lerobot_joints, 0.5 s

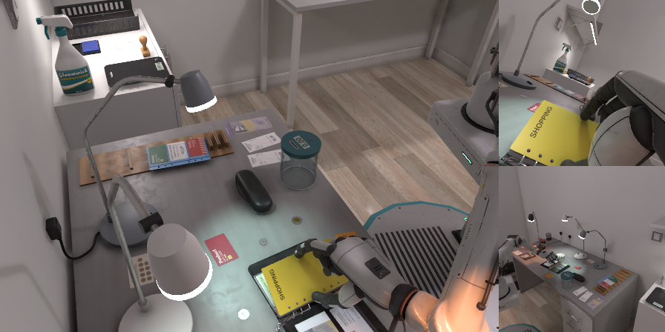R joints -53 74 58 -105 116 110, 647 341 61, 46 -45 -76, 26 -75 61, 48, tips 22 20 176, 21 115 178, 9 63 96, -14 59 86, -31 57 77. Torso joints 506. Base. Camera 841 824 809, -10 -75 -66, -99 14 -1
{"j1.pos": -52.8, "j2.pos": 73.6, "j3.pos": 57.7, "j4.pos": -105.3, "j5.pos": 116.5, "j6.pos": 109.7, "grip.pos": 35, "thumb_x.pos": 21.8, "thumb_y.pos": 19.7, "thumb_z.pos": 176.3, "index_x.pos": 21.4, "index_y.pos": 115.0, "index_z.pos": 178.1, "middle_x.pos": 8.6, "middle_y.pos": 62.5, "middle_z.pos": 96.0, "ring_x.pos": -14.1, "ring_y.pos": 58.6, "ring_z.pos": 85.7, "little_x.pos": -30.7, "little_y.pos": 57.4, "little_z.pos": 77.5, "t1.pos": 506.3, "forward.pos": 0.0, "left.pos": 0.0, "turn_left.pos": 0.0}

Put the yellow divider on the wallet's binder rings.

{"j1.pos": -52.4, "j2.pos": 72.5, "j3.pos": 59.4, "j4.pos": -103.5, "j5.pos": 114.3, "j6.pos": 111.6, "grip.pos": 24, "thumb_x.pos": 21.8, "thumb_y.pos": 23.6, "thumb_z.pos": 176.0, "index_x.pos": 22.0, "index_y.pos": 111.1, "index_z.pos": 178.2, "middle_x.pos": 8.7, "middle_y.pos": 62.5, "middle_z.pos": 96.1, "ring_x.pos": -14.2, "ring_y.pos": 58.6, "ring_z.pos": 85.7, "little_x.pos": -30.2, "little_y.pos": 57.4, "little_z.pos": 77.5, "t1.pos": 506.5, "forward.pos": 0.0, "left.pos": 0.0, "turn_left.pos": 0.0}
